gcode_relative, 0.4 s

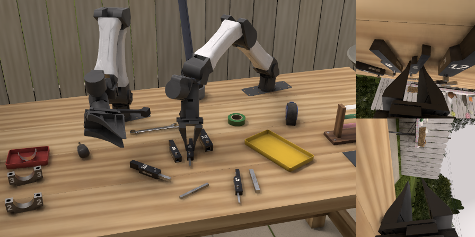R 444 -395 151, 98 -12 -17, 20 23 95, 28. L 357 -159 15, 52 -21 -83, 35 94 -2, 21. Camera 1518 -643 840, -81 31 -50, 37 93 -2

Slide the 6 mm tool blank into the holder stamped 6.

T1 G91 G1 X-0.1 Y0.0 Z0.0
T2 G91 G1 X0.4 Y-2.2 Z-0.9 A-0.6 B-0.2 C0.1 S40.7
